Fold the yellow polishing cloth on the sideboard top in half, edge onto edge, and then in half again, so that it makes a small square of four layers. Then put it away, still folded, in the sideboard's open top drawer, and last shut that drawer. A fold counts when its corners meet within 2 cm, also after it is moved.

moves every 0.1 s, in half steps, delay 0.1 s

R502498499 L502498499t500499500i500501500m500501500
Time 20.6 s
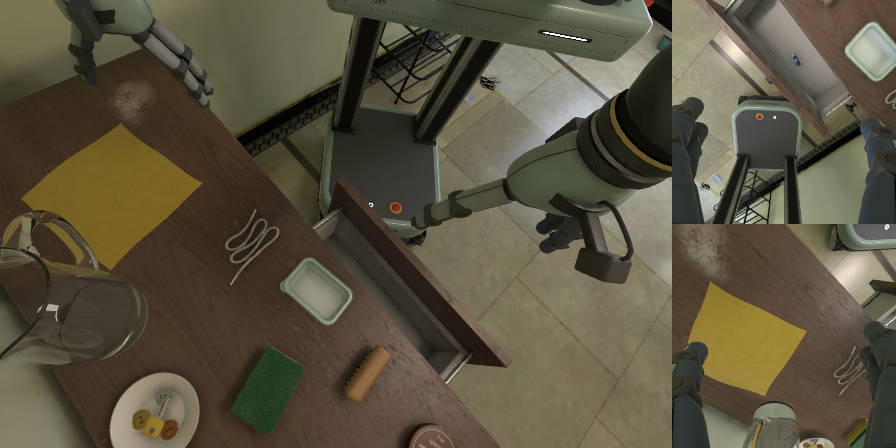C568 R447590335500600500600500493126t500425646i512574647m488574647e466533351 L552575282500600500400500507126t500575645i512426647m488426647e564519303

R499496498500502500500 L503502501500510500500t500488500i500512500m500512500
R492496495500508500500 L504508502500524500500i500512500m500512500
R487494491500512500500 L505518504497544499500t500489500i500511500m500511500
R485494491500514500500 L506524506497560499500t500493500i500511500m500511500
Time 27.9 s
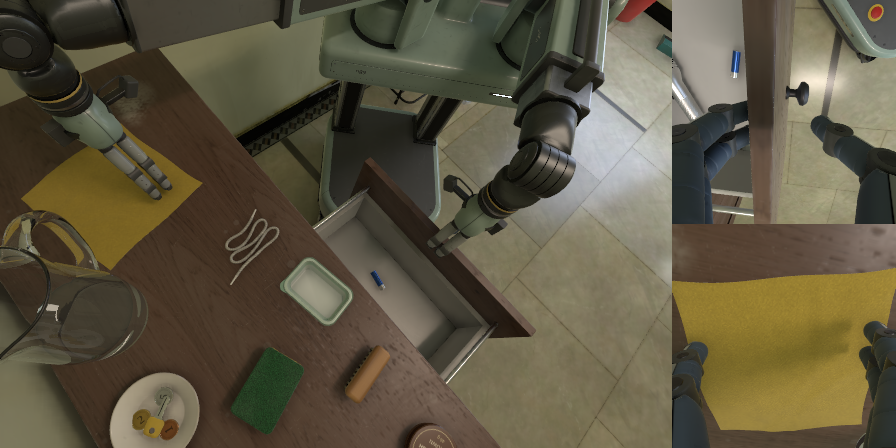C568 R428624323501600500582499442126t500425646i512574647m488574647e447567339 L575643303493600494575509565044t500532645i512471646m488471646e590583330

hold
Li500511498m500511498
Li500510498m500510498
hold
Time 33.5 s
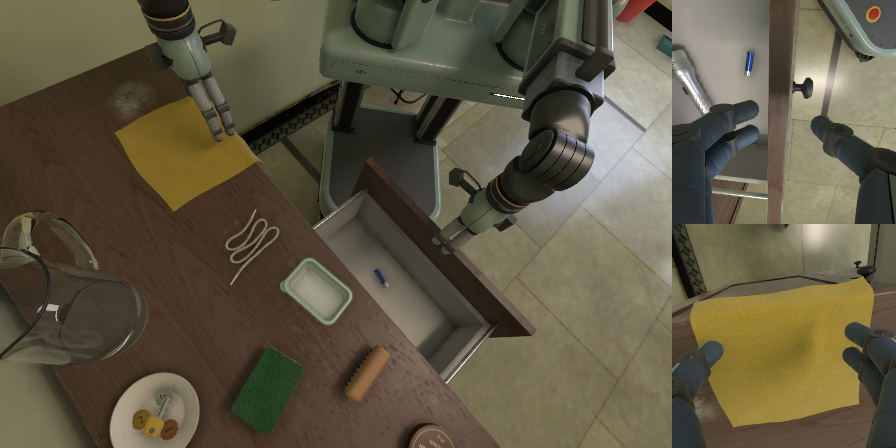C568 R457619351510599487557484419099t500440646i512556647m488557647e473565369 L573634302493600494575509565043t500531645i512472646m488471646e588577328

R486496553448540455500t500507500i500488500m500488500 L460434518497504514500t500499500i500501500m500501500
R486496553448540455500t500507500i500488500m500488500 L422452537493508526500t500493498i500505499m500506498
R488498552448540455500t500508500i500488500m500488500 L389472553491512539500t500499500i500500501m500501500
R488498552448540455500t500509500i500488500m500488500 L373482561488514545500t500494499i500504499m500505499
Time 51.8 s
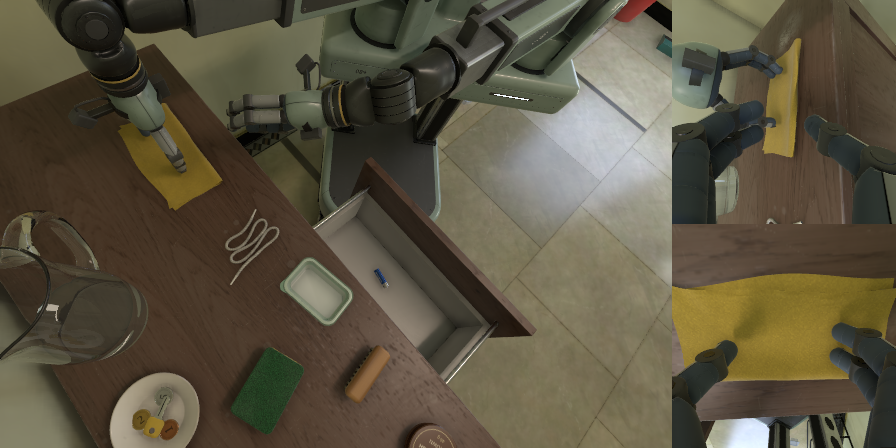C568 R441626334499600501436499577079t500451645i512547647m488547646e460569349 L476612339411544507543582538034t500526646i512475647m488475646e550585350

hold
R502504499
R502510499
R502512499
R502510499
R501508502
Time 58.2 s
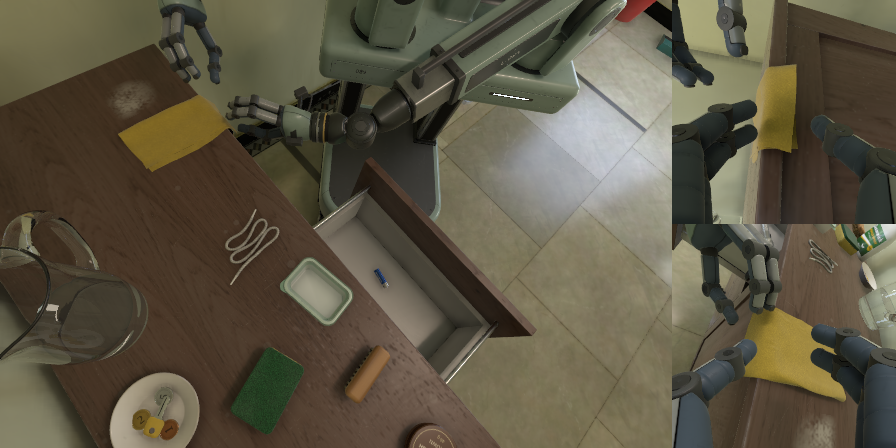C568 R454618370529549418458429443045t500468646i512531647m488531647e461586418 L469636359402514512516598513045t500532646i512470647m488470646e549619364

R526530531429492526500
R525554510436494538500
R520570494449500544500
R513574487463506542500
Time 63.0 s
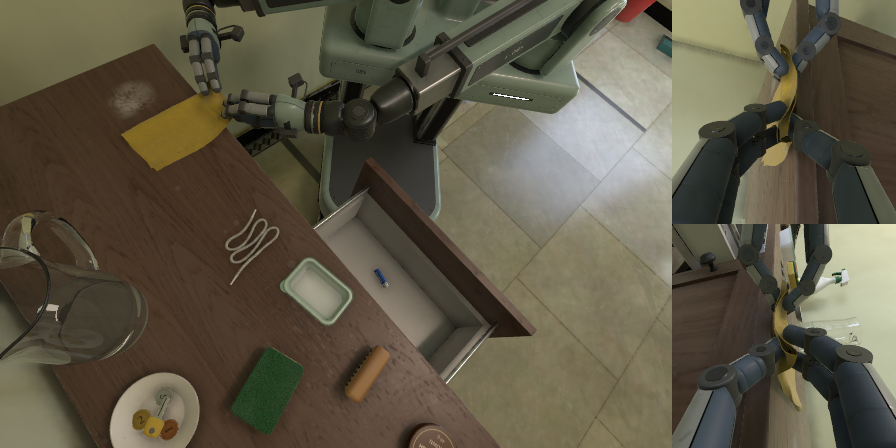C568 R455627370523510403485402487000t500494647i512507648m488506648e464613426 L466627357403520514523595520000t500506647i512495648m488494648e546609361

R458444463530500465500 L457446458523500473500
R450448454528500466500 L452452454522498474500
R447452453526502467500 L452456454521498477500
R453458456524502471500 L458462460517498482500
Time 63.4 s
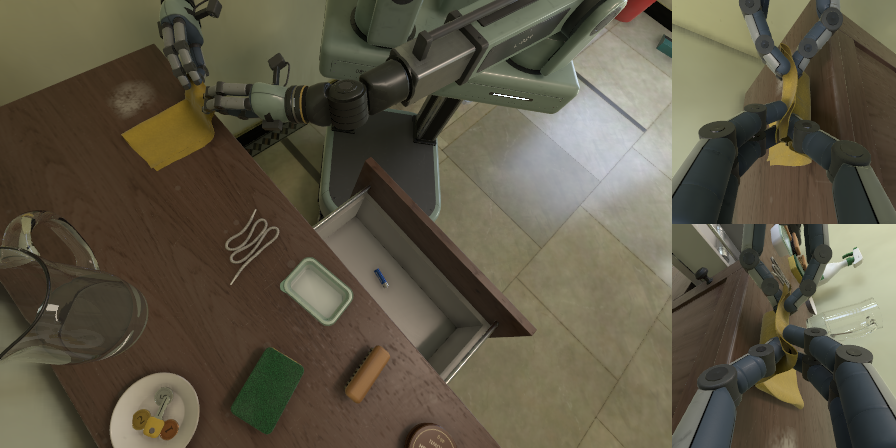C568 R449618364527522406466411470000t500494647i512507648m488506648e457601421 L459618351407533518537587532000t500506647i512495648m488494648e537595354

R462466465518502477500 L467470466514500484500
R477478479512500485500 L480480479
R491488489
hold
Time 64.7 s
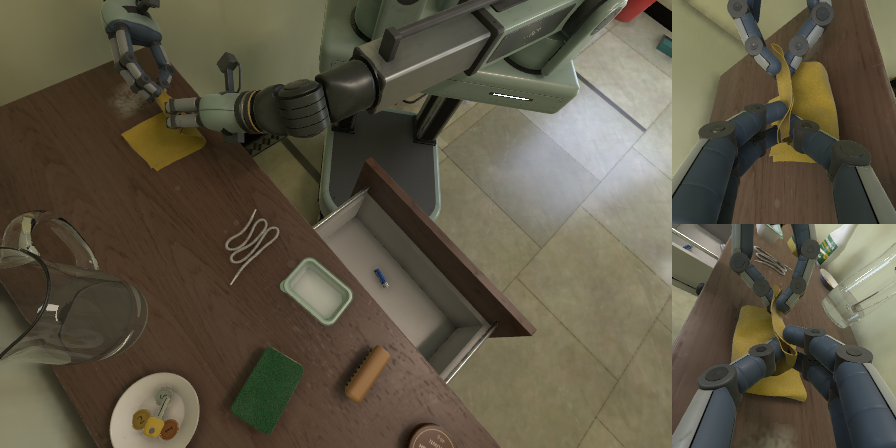C568 R436615353536536414441438449000t500494647i512507648m488506648e439592408 L448616341418550526556567548000t500506647i512495648m488495648e519586339

R462544465522500474500 L469538470515500483500
R466542469516500480500 L474536474510500486500
R474534474512500485500 L479530478508500490500
R485520484509500492500 L488518484
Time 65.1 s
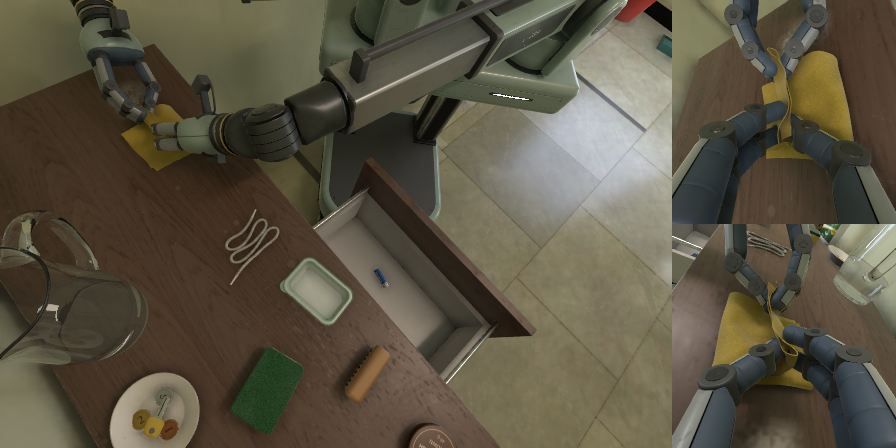C568 R429623347542541419432455442000t500494647i512507648m488506648e429596400 L443623336423556532563556554000t500506647i512494648m488495648e510588331

hold
hold
hold
hold
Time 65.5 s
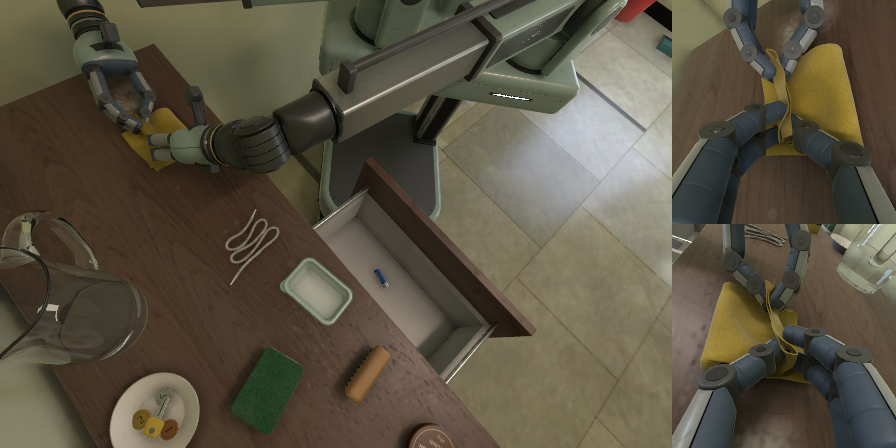C568 R427626345544543421431460440000t500494647i512507648m488506648e426597398 L441626334425557533564553555000t500506647i512494648m488495648e507590328

Rt500508496i500494497m500494497 Lt500493496i500506497m500505497
Rt500498498i500502498m500502498 Lt500502498i500498498m500497498
Rt500488499i500511499m500512499 Lt500512499i500488499m500488499
Rt500484499i500513499m500514499 L502496499t500516499i500485499m500485500
Ri500512500m500513499 Lt500514500m500487501
Rm500507499 Lt500507500m500493500
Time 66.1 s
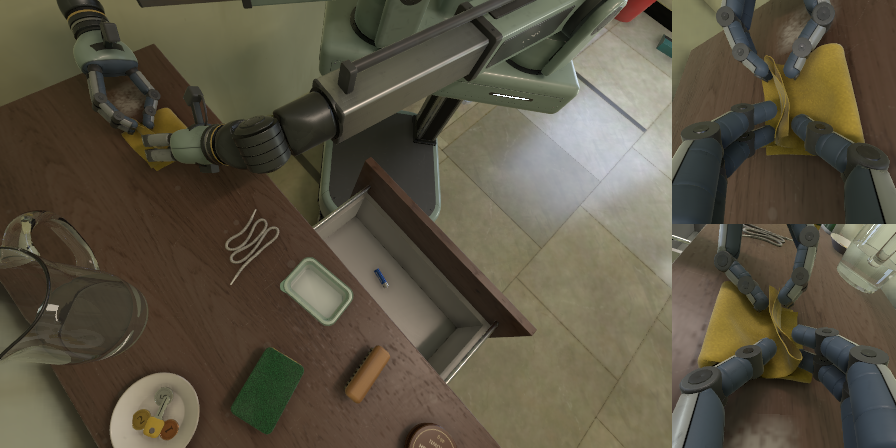C568 R427626345544543421431460440017t500482646i512517646m488516647e426597398 L441626334425557532564553555017t500518646i512484647m488484647e508590328

Ri500503500m500503500
hold
R502496499
hold
R502494499 L502496499
R502492499 L502492499
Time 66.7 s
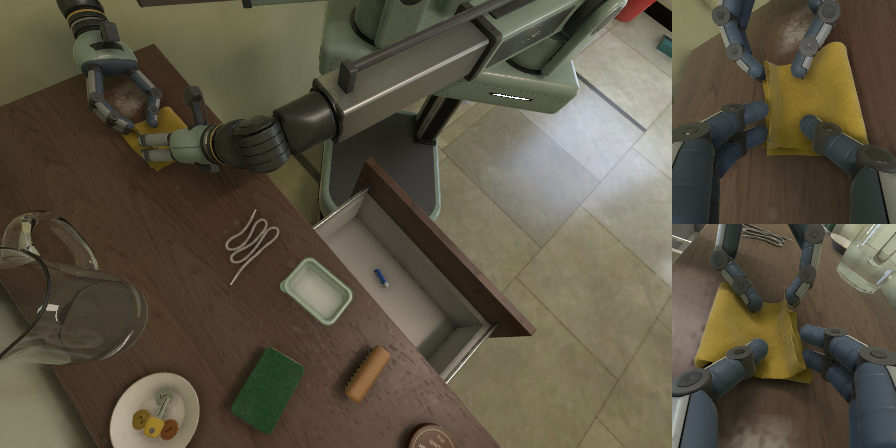C568 R427626345544543421431460440026t500478646i512521646m488521647e426597398 L441625334425557533564553555026t500522646i512479647m488479647e507590328

R502490499 L502490499
R502488499 L503488501
R502484499 L501486502
R502482499 L501482502
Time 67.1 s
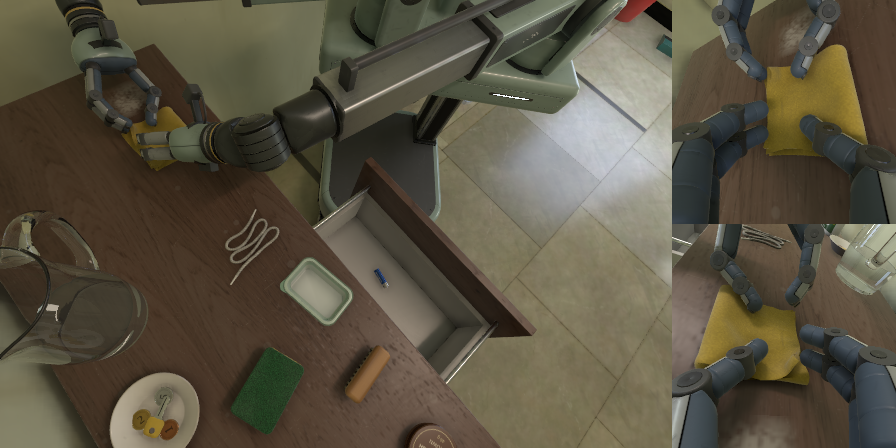C568 R427624345544543421431460440026t500478646i512521646m488521647e426596398 L441624334425557532564553555026t500522646i512479647m488479647e507589328

R503478501 L500476500
R503474501 L502472499
R502468499 L502468499
R500462500 L502462499
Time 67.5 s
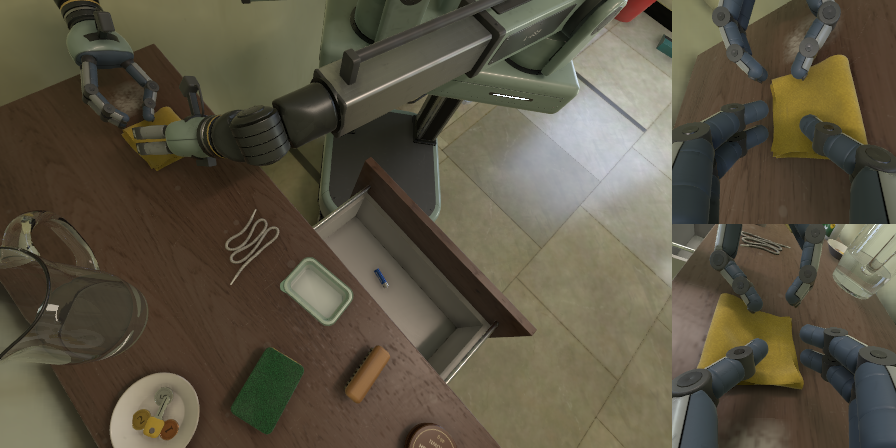C568 R427621345544543421431460440026t500478646i512521646m488521647e426594398 L441621334425557533564553555026t500522646i512479647m488479647e507586328

R500464500 L502466499
L502476499
R502488499
hold
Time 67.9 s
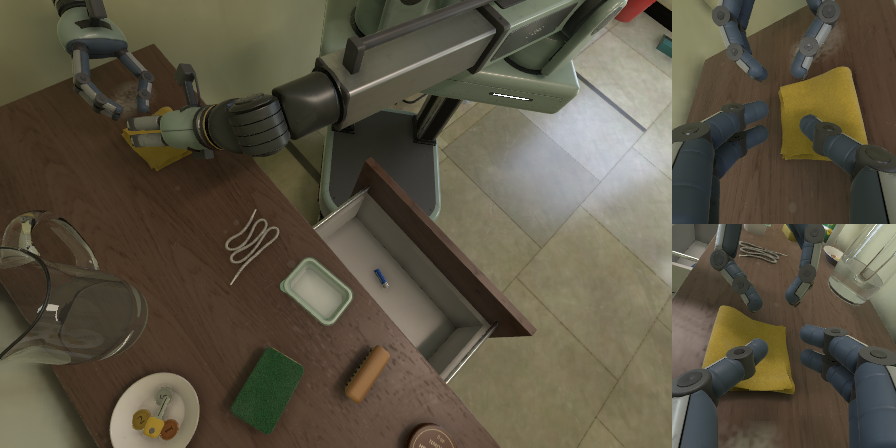C568 R427616345544543421431460440026t500478646i512521646m488521647e426589398 L441616334425557532564553555026t500522646i512479647m488479647e507582328

hold
hold
R506498498513502506500t500495500i500505500m500505500 L518484487t500504500i500496500m500496500
R511498498526506512500 L536470475497498502500
R518496495545510519500 L570468465491496508500
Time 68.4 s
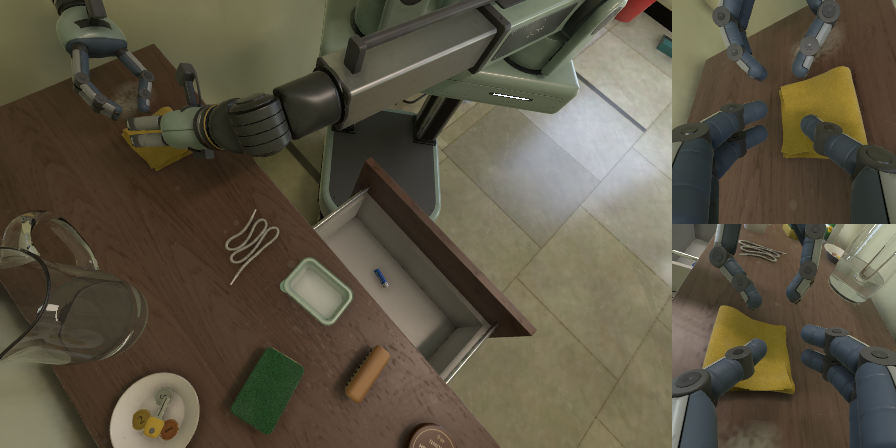C568 R428616345542546422431461439031t500476646i512523646m488523647e426588398 L442615333425557532564553555029t500524646i512477647m488478647e508581328

R523498495555512524500 L597476467484496512500
R522498493564514526500 L620488469479494516500
R524498492567514528500 L631496472476494518500
R524498492569514530500 L635502474474492519500
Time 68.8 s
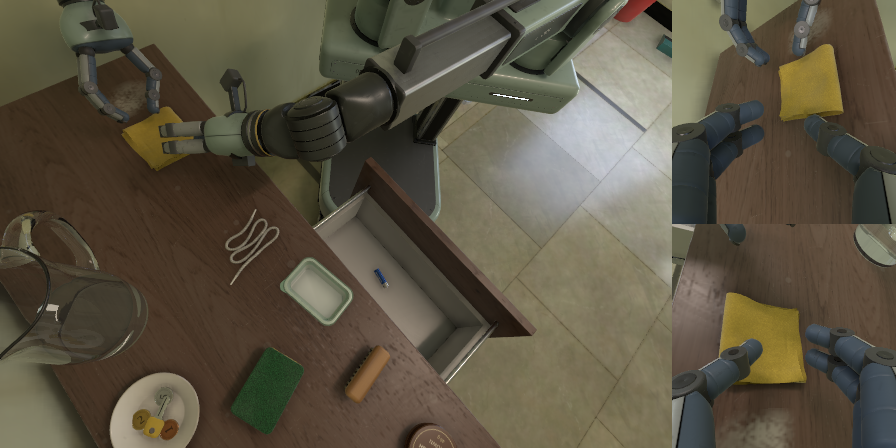C568 R431617345530574439431472433036t500473646i512526646m488526647e435576390 L458611327420555525559563551034t500526646i512475647m488475647e523579328

R524498492569514530500 L635504474474492519500
R524500492567514528500 L627502477476494518500
R524502492565514528500 L617504479477494517500
R521512492558512525500 L594502481481496514500
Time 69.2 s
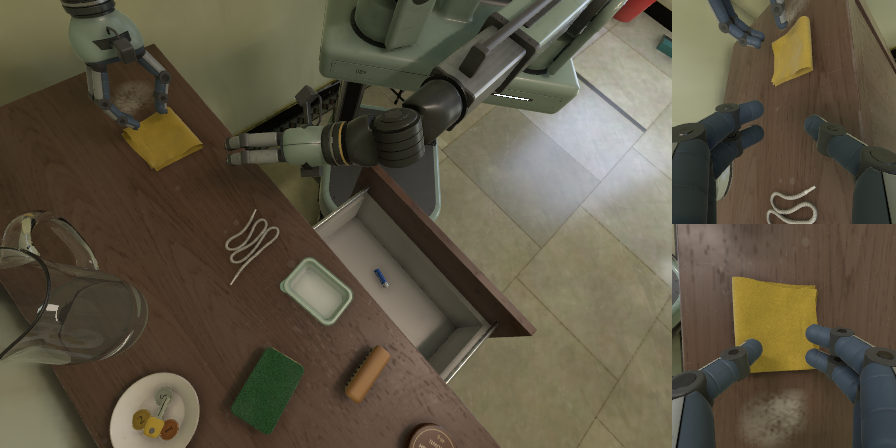C568 R434618344511595472429488431036t500473646i512526646m488526647e448565374 L480612323413548514549576543034t500526646i512475647m488475647e548582332

R517522494548510520500 L572502488485496510500
R511536495532506513500 L544500491
R506542498
R503532501507502503500
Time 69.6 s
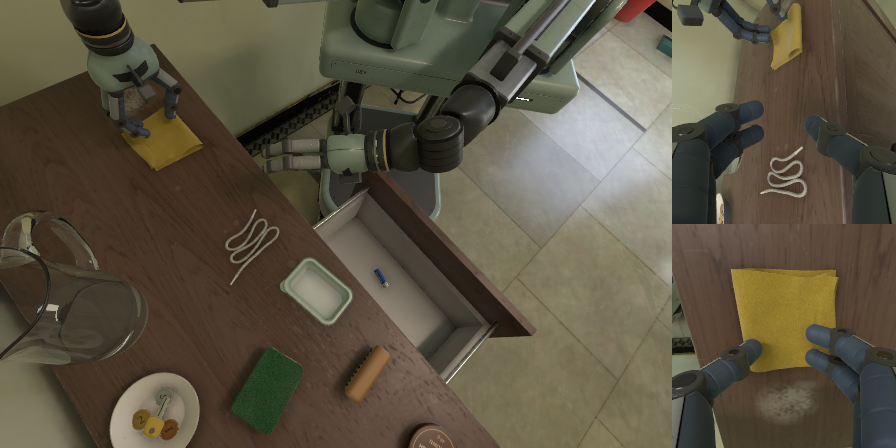C568 R436622344500600497426498433036t500473646i512526646m488526647e456565360 L492612321411544508544582538034t500526646i512475647m488475647e562585335

R503518501
R502504499
hold
hold
hold
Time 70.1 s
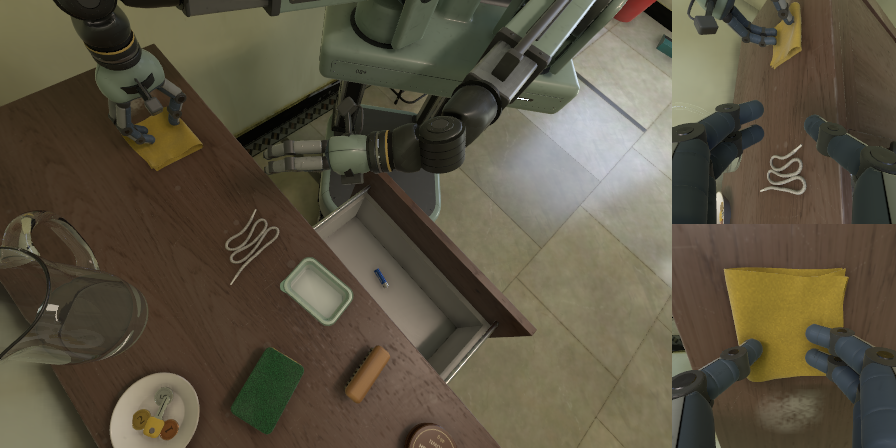C568 R436626344499600499425499434036t500473646i512526646m488526647e457569359 L492612320411544508544582538034t500526646i512475647m488475647e563585335

R502502499
R502508499 L502498499
R502512499
R501512502
R501510502
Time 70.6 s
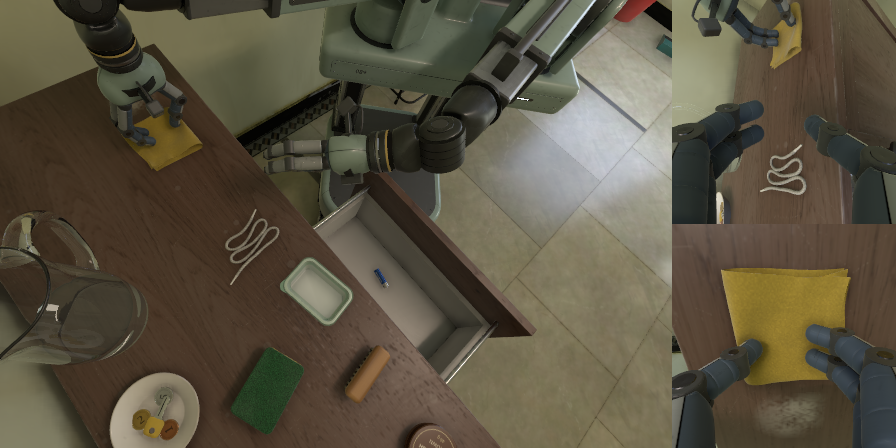C568 R436627344499600499425499434036t500473646i512526646m488526647e457570359 L492612320411544508544582538034t500526646i512475647m488475647e563585335

hold
R502504499
hold
R502502499500496500500
R505500497500492500500
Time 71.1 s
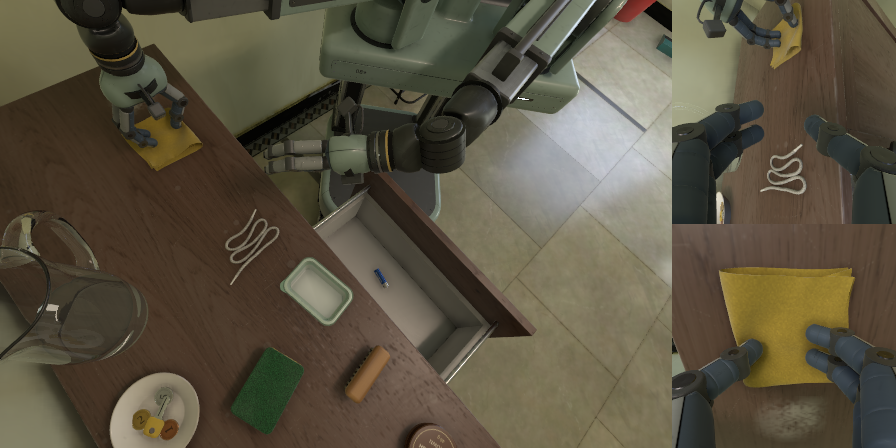C568 R436628344499600499425499434036t500473645i512526646m488526647e457571359 L492612320411544508544582538034t500526646i512475647m488475647e563585335

R510500496498482501500
R514500496498472501500
R520500494498464501500t500499500
R522502493500460500500
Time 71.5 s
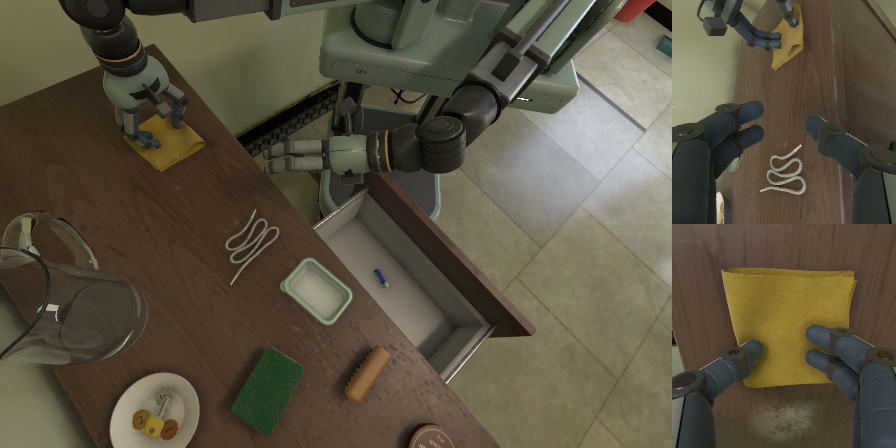C568 R438628344499600499433498426035t500474645i512526646m488526646e458571359 L492612320411544508544582538034t500526646i512475647m488475647e563585335

R524500492500458500500
R522500493500458500500
R523500495500456500500t500498501
R523502495500456500500
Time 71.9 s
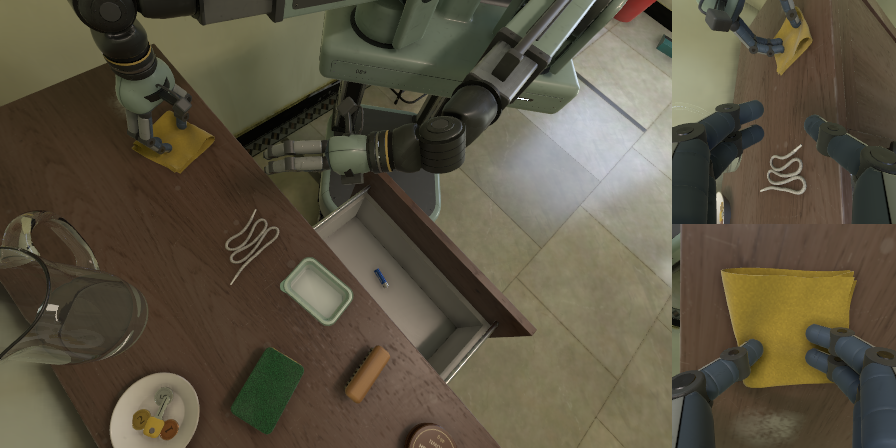C568 R441629343499600498453498412035t500474645i512526646m488526646e461571358 L492612320411544508544582538034t500526646i512475647m488475647e563585335

R525502494500456500500t500498501
R524502492500458500500
R524502492500458500500
R524502492500456500500
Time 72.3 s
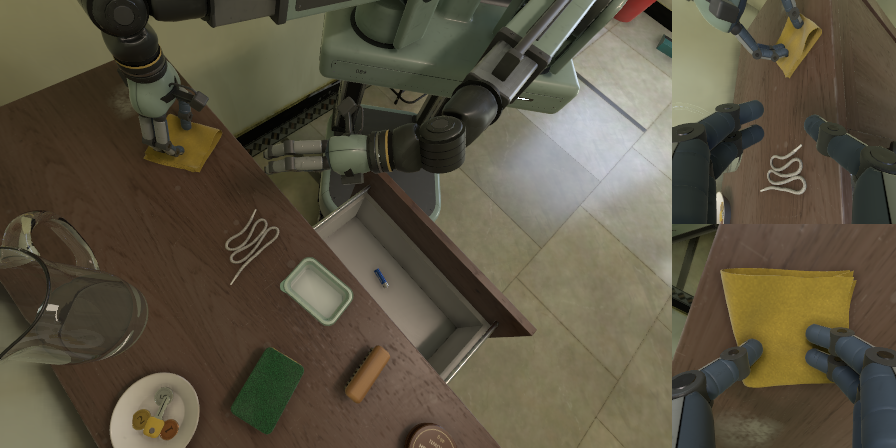C568 R444628342500600499474499404036t500473645i512526646m488526646e464571358 L492612320411544508544582538034t500526646i512475647m488475647e563585335

R525502494499456498500
R525502494499456498500
R525502494499456498500
R524502492500456500500
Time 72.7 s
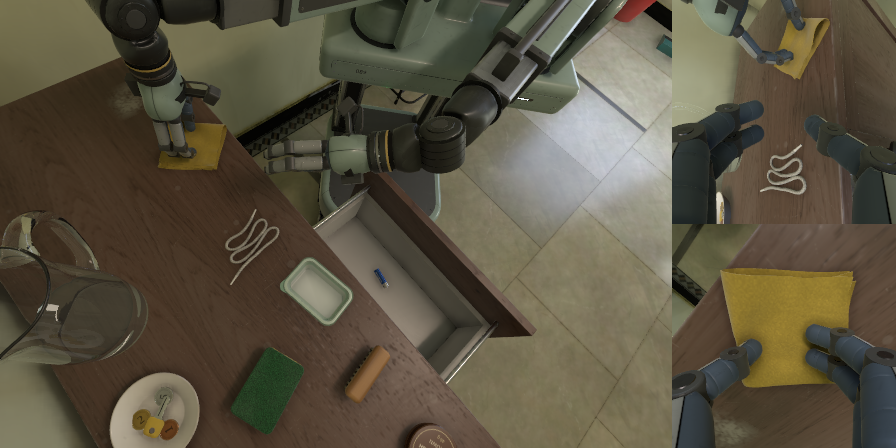C568 R448628341500600499502499400036t500473646i512526646m488526646e467571357 L492612320411544508544582538034t500526646i512475647m488475647e563585335

R522502493500458500500
R522502493500458500500
R524502492499458498500
R524502492499456498500
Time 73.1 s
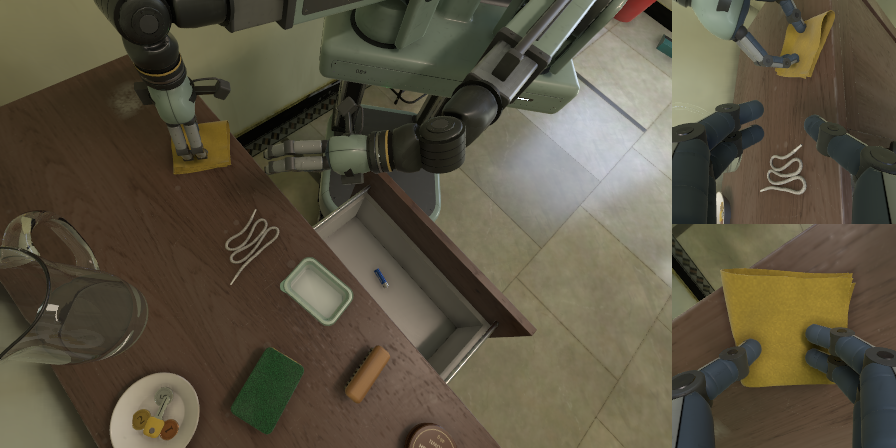C568 R451628340501600499524499403037t500472646i512526646m488526646e470571356 L492612320411544508544582538034t500526646i512475647m488475647e563585335

R524502492499456498500
R524502492499456498500
R525502494497456499500t500501500
R525502494497456499500
